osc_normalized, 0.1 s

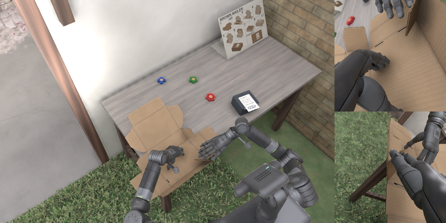R 444 -138 815, 1 14 -99, 11 98 14, 30, tips 56 104 74, 26 143 97, 4 154 102, -18 145 97, -40 123 85. L 527 74 795, 2 -2 -100, -31 95 -3, 96, tips 16 11 123, 21 -106 124, 4 -105 125, -13 -107 122, -28 -104 102. Base. Camera -31 385 2153, 52 -26 -81, -48 -87 -3

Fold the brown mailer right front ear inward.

[0.050, -0.069, 0.028, 0.002, -0.006, -0.051, 0.39, 0.000, 0.000, 0.000, 0.000, 0.000, 0.000, 0.000, 0.000, 0.000, 0.000, 0.000, 0.000, 0.000, 0.000, 0.000, 0.000, 0.000, 0.000, 0.000, 0.000, 0.000, -0.80, 0.000, 0.000, 0.000, 0.000, 0.000, 0.000, 0.000, 0.000, 0.000, 0.000, 0.000, 0.000, 0.000, 0.000, 0.000, 0.000, 0.000, 0.000]
